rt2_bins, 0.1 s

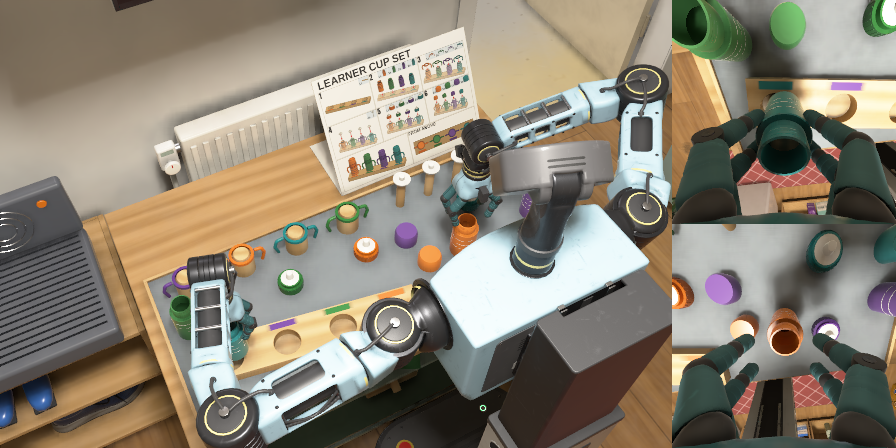R 366 -133 159, 0 0 -100, -16 -99 0, 59, tips 19 -38 131, 19 38 131, -19 38 131, -19 -37 131. L 346 443 136, 1 -1 -100, -16 -99 1, 38, tips 19 27 130, 19 -27 131, -19 -28 131, -19 28 131. Base. Camera -360 518 1403, 54 -24 -81, -45 -89 -3

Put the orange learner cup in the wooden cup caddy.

0 128 128 128 128 128 128 119 128 128 128 128 128 128 128 128 128 128 128 128 128 129 128 128 128 128 202 128 128 128 128 128 128 128 128 128 128 128 128 128 128 128
